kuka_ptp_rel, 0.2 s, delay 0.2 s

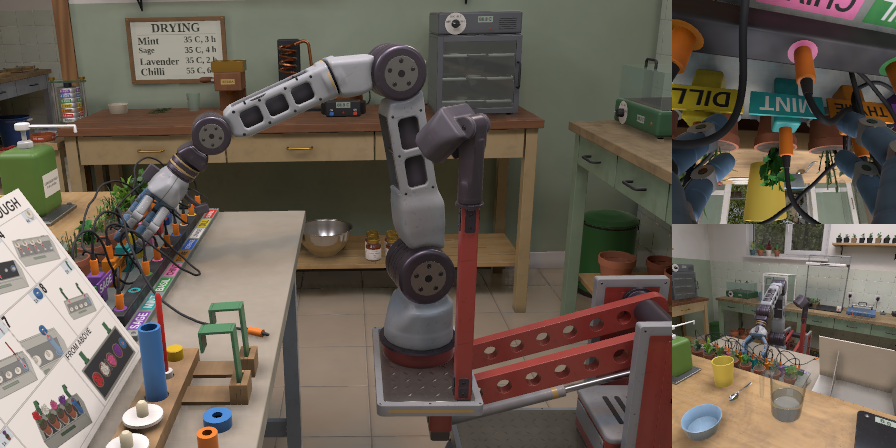R joints -13 3 109 1 26 -90, 876 132 889, 65 15 -74, -22 98 1, 86, tips 18 -52 147, 18 50 147, -18 52 146, -18 -52 146. Torso joints 77. Base. Camera 437 1382 1295, 3 -95 -30, -100 -2 -2

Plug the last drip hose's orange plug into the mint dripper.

PTP_REL {A1 -2.28, A2 -3.59, A3 -1.82, A4 -2.06, A5 8.83, A6 4.87}
GRIP(59.7)
SET_thumb({thumb_x 0.0, thumb_y 3.9, thumb_z 0.0})
SET_index({index_x 0.0, index_y -6.5, index_z 0.0})
SET_middle({middle_x 0.0, middle_y -7.0, middle_z 0.0})
SET_ring({ring_x 0.0, ring_y 6.9, ring_z 0.0})
